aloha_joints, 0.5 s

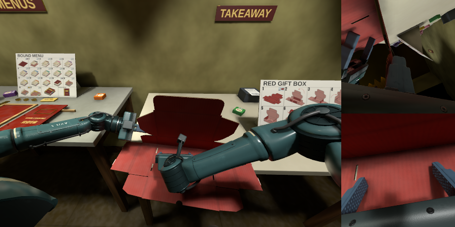R joints 95 -5 -119 106 -146 76 -63, 440 106 18, 75 19 -63, 25 -97 0, 110. L joints 54 75 -70 103 -25 39 -128, 474 220 97, 36 -88 -30, 78 11 62, 0. Torso joints 306. Base. Head 17 34. Camera 113 26 453, 80 24 -56, 29 -96 0
[0.936, 1.310, -1.217, 1.805, -0.435, 0.675, -2.242, 0.00, 1.655, -0.080, -2.072, 1.853, -2.548, 1.330, -1.105, 1.00, 0.306, 0.000, 0.000, 0.000, 0.293, 0.591]

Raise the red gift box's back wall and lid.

[0.906, 1.324, -1.212, 1.844, -0.422, 0.648, -2.280, 0.00, 1.640, -0.080, -2.081, 1.836, -2.527, 1.307, -1.118, 1.00, 0.305, 0.000, 0.000, 0.000, 0.293, 0.591]
